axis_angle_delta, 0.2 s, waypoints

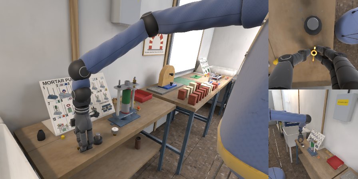R 683 82 23, 0 1 -100, -99 13 0, 14, tips 0 -19 176, 15 18 178, -15 17 179. Base. Camera 149 402 528, 59 -74 -33, -76 -65 9

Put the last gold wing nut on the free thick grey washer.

position: 0.0 0.0 0.0; gripper: 0.0; thumb: 0.0 0.2 0.0; index: 0.0 -0.5 0.0; middle: 0.0 -0.3 0.0
base: 0.0 0.0 0.0
